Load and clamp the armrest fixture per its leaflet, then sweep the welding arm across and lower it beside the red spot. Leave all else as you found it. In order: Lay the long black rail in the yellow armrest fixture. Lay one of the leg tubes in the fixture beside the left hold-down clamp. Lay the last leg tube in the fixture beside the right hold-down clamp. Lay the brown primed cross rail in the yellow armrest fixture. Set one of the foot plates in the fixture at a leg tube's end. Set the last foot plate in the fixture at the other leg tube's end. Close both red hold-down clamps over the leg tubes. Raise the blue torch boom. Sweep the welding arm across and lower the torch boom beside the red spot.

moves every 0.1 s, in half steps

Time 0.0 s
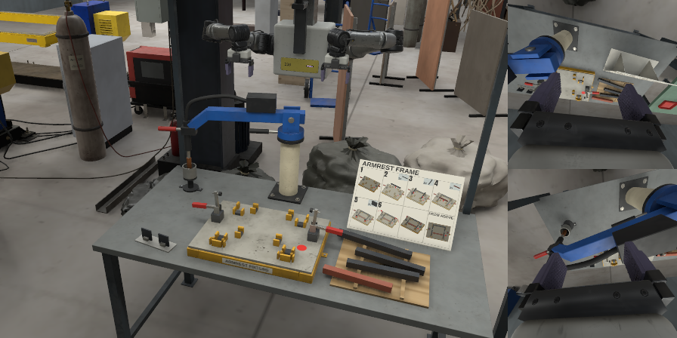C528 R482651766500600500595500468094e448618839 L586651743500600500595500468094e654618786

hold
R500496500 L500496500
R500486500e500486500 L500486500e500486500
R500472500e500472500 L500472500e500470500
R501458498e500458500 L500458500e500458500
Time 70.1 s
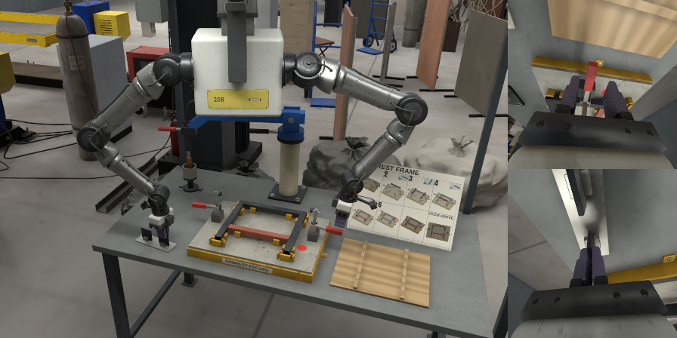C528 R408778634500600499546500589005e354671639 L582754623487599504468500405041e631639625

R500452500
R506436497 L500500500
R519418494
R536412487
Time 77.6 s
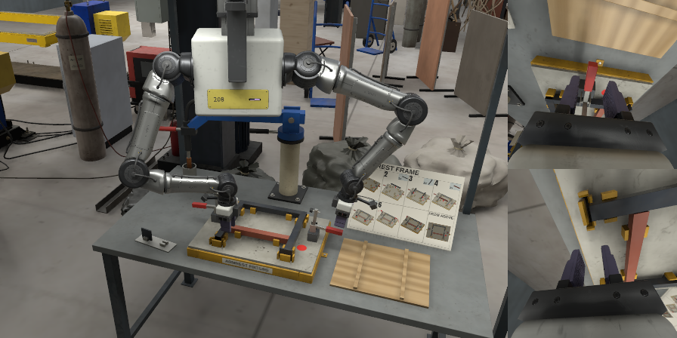C528 R472756617501600499533500594030e393689604 L582754623487599504468500405041e631639625

R391502536
R391500536
R392500534e409454532
R391500536e414448532
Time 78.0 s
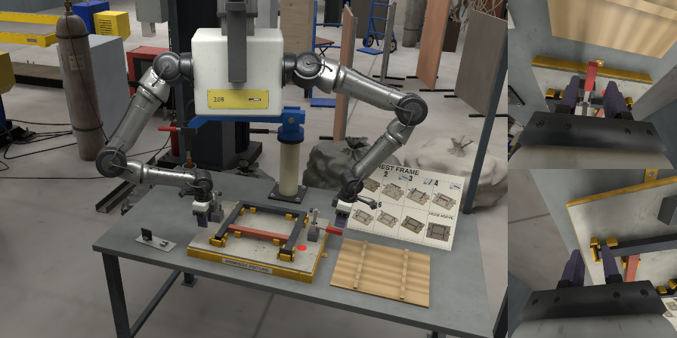C528 R452756624501600500533500594030e374681611 L581754623487599504468500405041e631639625

R392502534e416444536
R391502536e420442542
R391500536e425438545
R391500536500502500500e430434545
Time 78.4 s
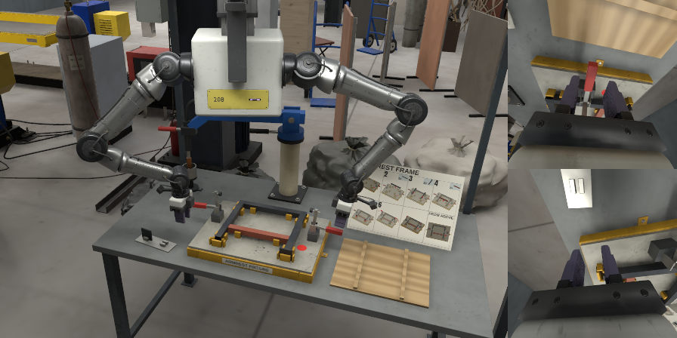C528 R427756632501600500533500594030e357669620 L581754623487599504468500405041e631639625

R392500534e437432544
R394502535e445434541
R397506534
R401512535
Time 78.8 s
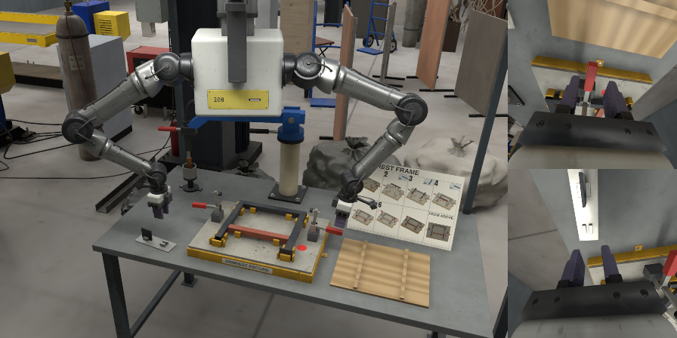C528 R405756640501600500534500594030e345655628 L581754623487599504468500405041e631639625

R413522529
R430538522
R452546515
R478542507
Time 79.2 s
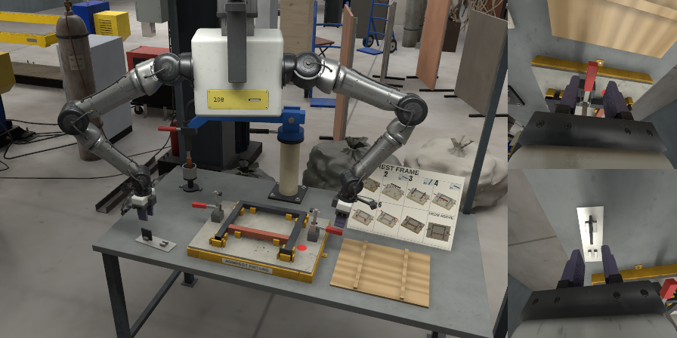C528 R390763645501600500534500594030e342651633 L581754623487599504468500405041e631639625

R495530502
hold
R500504500
hold
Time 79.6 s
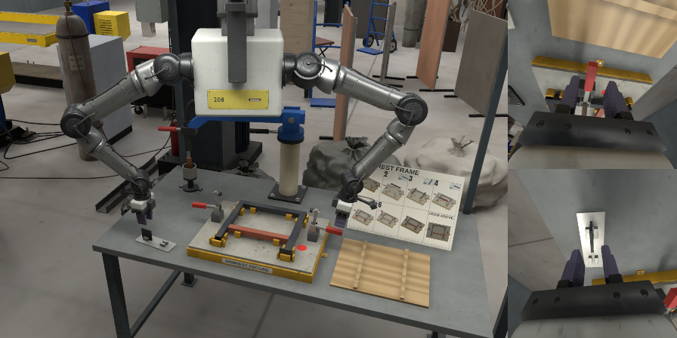C528 R389767645501600500534500594030e344654633 L581754623487599504468500405041e631639625

hold
R500506500500504500500
R500512500500508500500
R500524500500512500500
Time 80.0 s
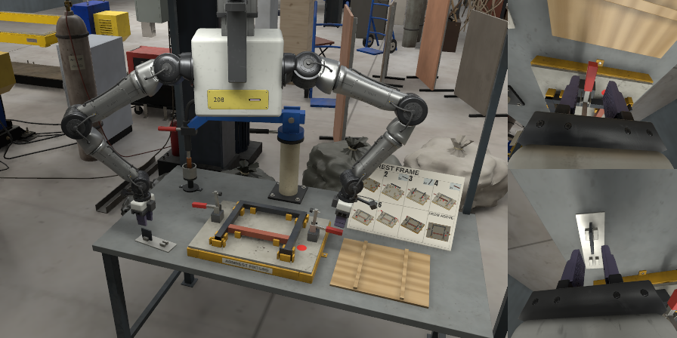C528 R389769645501600500537500593030e344655633 L581754623487599504468500405041e631639625

R501534498500514500500
R499542497499514502500
R500542500502510501500e522532493
R500534500500506500500e518524491
